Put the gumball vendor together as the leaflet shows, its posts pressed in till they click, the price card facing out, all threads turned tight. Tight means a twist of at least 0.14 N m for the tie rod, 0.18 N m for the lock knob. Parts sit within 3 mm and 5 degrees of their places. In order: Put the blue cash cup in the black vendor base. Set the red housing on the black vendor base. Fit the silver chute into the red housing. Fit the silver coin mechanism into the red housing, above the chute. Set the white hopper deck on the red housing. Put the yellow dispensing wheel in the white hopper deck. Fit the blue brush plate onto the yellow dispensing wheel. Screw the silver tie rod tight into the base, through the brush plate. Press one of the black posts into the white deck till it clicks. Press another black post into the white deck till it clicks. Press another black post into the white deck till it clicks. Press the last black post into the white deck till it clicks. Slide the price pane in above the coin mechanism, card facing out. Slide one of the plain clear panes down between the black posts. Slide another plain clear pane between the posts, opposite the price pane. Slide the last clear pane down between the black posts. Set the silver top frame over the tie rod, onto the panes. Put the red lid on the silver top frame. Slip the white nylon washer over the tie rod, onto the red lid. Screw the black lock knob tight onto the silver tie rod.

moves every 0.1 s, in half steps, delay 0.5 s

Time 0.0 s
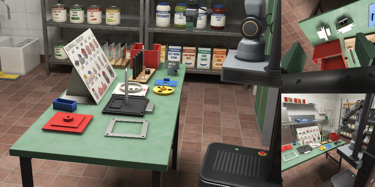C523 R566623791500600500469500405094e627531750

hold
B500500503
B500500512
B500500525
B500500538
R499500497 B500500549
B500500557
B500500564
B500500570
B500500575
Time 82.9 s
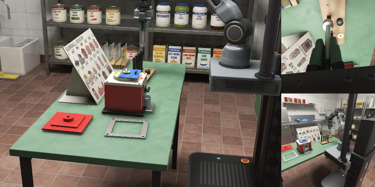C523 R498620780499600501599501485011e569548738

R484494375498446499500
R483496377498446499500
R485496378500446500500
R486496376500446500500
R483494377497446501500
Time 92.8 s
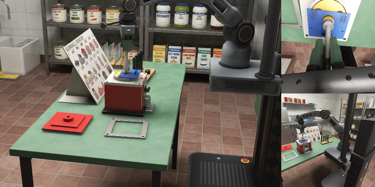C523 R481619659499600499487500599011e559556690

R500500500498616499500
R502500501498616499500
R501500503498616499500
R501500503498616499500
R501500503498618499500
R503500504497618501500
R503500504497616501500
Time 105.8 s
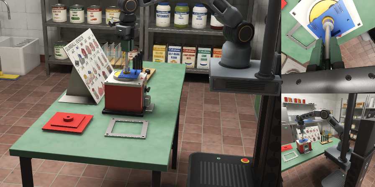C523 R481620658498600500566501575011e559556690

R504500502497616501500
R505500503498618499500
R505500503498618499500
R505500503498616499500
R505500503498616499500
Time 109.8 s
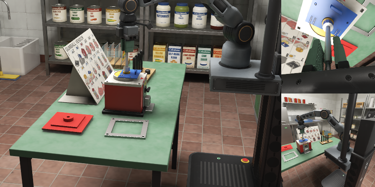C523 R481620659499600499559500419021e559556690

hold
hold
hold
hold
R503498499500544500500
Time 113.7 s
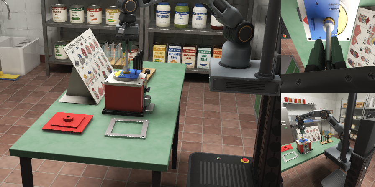C523 R481621658499600499400499500019e558557690

R500480500
R500456500
R500432500
R500422500
R500432500
R500452500
R500476500
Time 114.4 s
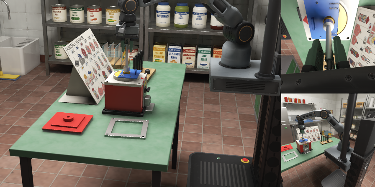C523 R481618659499600499400499500022e559556690

hold
hold
hold
hold
B503500498
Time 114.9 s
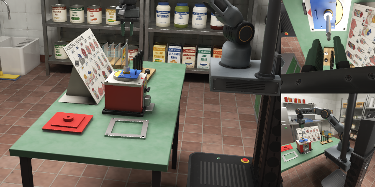C523 R481601659498600499400498500022e560555691

B513500493
B526500486
B538499478
R496502503 B548499473
B556498470
B560498469
R499500502 B560498468
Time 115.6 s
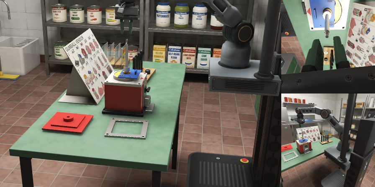C523 R479601660498600499400498501022e557555691

B557499471
B552499474
B543499477
B531499483
R504498497 B518500491
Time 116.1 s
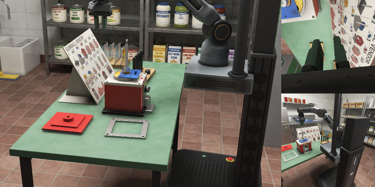C523 R447601681498600500401499512022e529555704

hold
hold
hold
hold
hold
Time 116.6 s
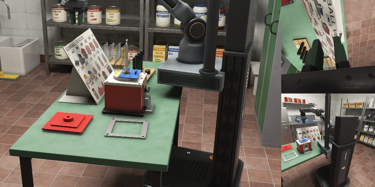C523 R418601704499600499402499521022e502555719

hold
R512492507500500500511
R525490516
R548508529
R566536541500502500500
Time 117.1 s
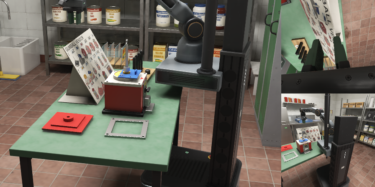C523 R418601704498600500402499521022e502555719

R580550549
R586552552501502498500
R588556551
R587556553
R589556554501502498500
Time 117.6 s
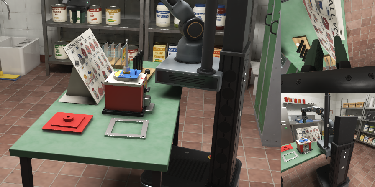C523 R424601707498600500402498521029e508549721

R589556554
R587556553501502498500
R588556551
R588556551
R586554552501502498500
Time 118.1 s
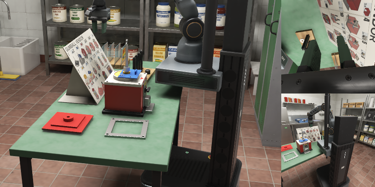C523 R447616721498600500403499523033e527537727

R580552549
R571550541
R545544527
R518534512500502500500
R505520503
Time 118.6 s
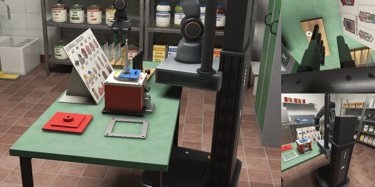C523 R475633736499600500403499524033e543532731

hold
R500500500
hold
hold
hold
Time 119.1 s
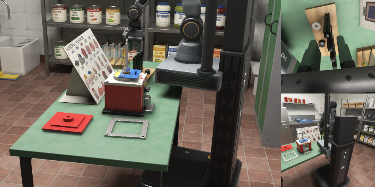C523 R487644743499600500403499525033e543532732

R500522500500498500500
R500544500
R498558499
R501562498
R501558498
R500546500500500500467
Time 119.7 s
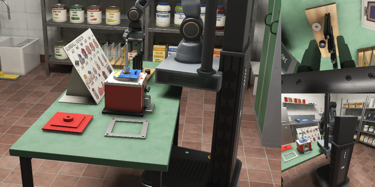C523 R488647743499600500403499525033e541532733

R500526500
R500508500
hold
R500500500
hold
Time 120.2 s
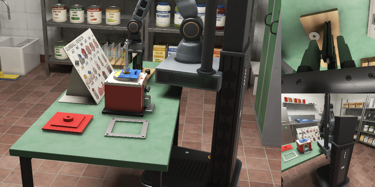C523 R487662743500600500403500525033e526537735

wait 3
R502478501
R500452500
R499422497
R494404490
R482406458500498500500
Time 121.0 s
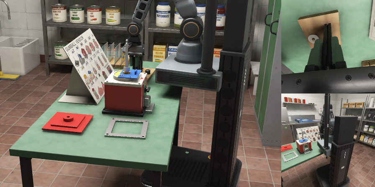C523 R487663743499600500403499525016e525538736

R467422423
R456446398
R452464389498498499500
R450472383498496499500
R451474382
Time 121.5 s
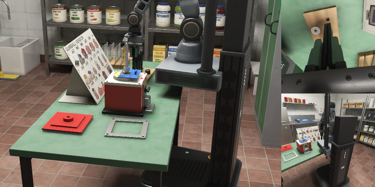C523 R487645741499600500403499525015e544532731

R455474379498498499500
R459474379497496501500
R465472378499496502500
R470470376
R477470376498498499500
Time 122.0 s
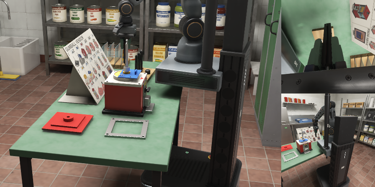C523 R474632713500600501403500522015e539533725

R484470375498496499500
R490468373
R495472376499496502500
R497498389
R498526408498498499500
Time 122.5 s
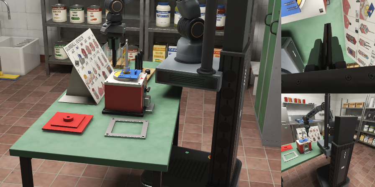C523 R463624680499600501402499520015e530537713

R499542444498498499500
R498544478
R499528497
hold
hold
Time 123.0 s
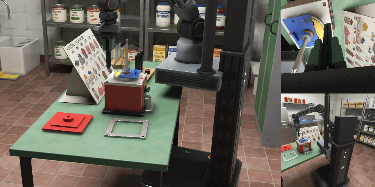C523 R461619651499600500401499517015e524544701

hold
R500504500
R500508500
R498510499
R497510501
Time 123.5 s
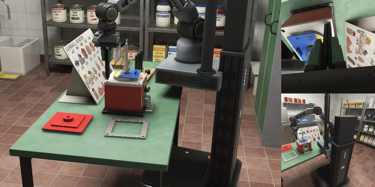C523 R460626644499600500401500516015e521548696

R497510501500502500500
R498510499
R500512500
R500510500
R500510500
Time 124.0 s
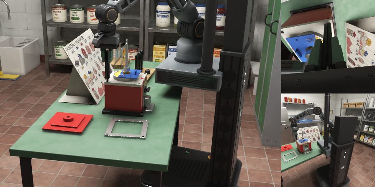C523 R460628643500600500401500516015e520549696

R500512500
R500516500
R500520500
R500526500
R500530500
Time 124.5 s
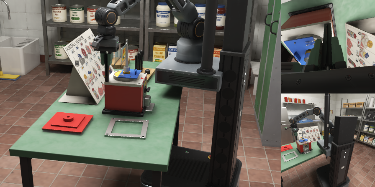C523 R460631643500600500401500517016e519550695

R498502499
hold
hold
hold
hold
hold
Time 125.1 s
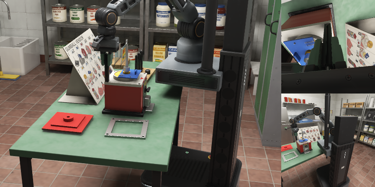C523 R460631643499600500401499517016e519550695

R500500500
hold
R500498500
hold
hold
R500498500500500500511
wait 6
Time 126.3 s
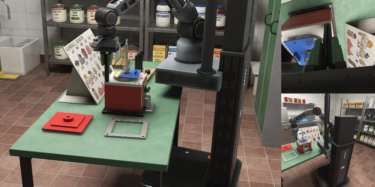C523 R460631643499600500401500517015e519550695

hold
R502480501
R502458501
R500434500
R502426505500500500507
R511450543
R520480580
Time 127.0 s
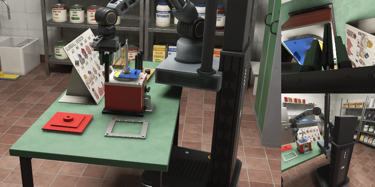C523 R460631643499600500401500517026e519550695

R525506603500502500500
R528522611
R529528614501502498500
R529530614501502498500
R529530614502504501500
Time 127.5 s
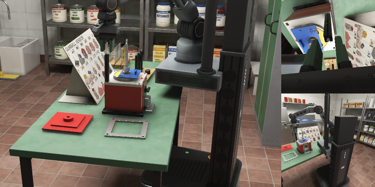C523 R461616647499600500402499517030e524545700

R529528614
R529528614
R526530615501502498500
R526530615
R529528614500502500500
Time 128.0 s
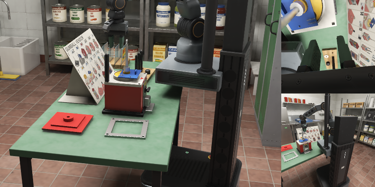C523 R469622677500600499402500519033e535535715

R529528614502504501500
R528528616
R526530615503502499500
R527530613
R525528608500502500500
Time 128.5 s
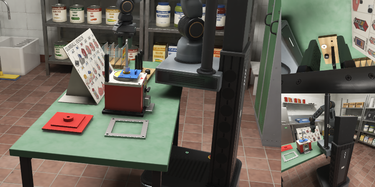C523 R479631711500600499402500521033e546531727

R522528597
R514532565503502499500
R507532533
R502520513
R500506504
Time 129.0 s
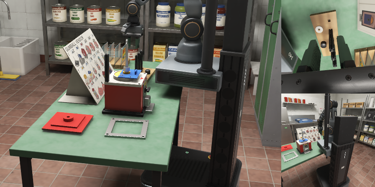C523 R486638739500600500403500524033e548531731

hold
hold
hold
R498522499
R498544499
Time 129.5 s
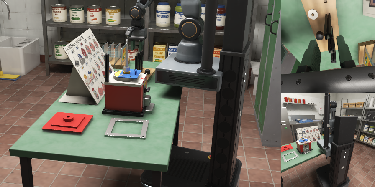C523 R491645754500600500403500525033e543532735

R500558500
R500562500
R500558500
R500546500500500500466
R500526500
hold
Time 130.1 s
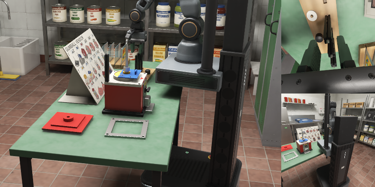C523 R490652754500600500403500525033e535534737

R500502500
hold
hold
hold
hold
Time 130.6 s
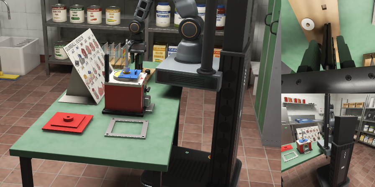C523 R490663754500600500403500525028e526538741

R500480500
R500458500
R501430498
R501408494
R503404465
R504414434500498500500
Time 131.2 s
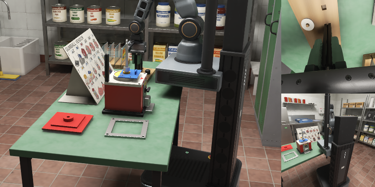C523 R490663754500600500403500525016e526538741

R505436407
R507456392498498499500
R506466385498496499500
R507468383
R508468381498498499500
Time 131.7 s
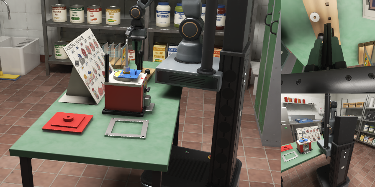C523 R491639746499600501403499525015e550531732

R508468381498498499500
R506468382498496499500
R506468382
R507468383498498499500
R508468381498498499500
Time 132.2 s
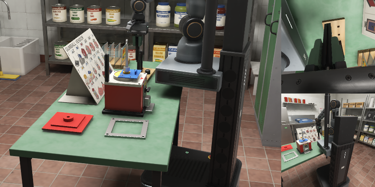C523 R492629716499600501403499522015e559530730

R507468380497496501500
R507468380
R507468383498498499500
R507472383
R507484380498498499500
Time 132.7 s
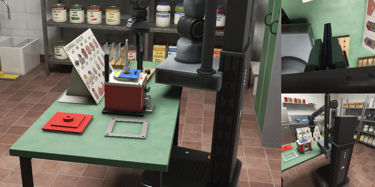C523 R493621687500600501402499520015e556530728

R506502385500496500500
R505540412
R504572443
R502570471
R501550489
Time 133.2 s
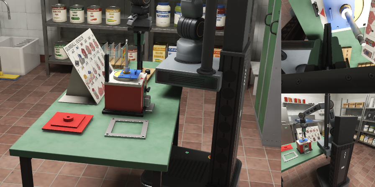C523 R494612652500600500402500518015e545533713

R501526498
hold
hold
hold
R500502500
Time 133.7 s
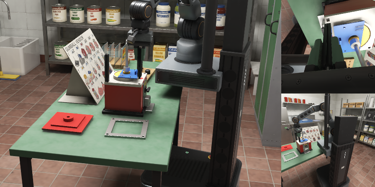C523 R494625638499600500401499516015e538539700

R498508499
R498510499
R498510499
R498510499
R501512498
R500512500
R500510500
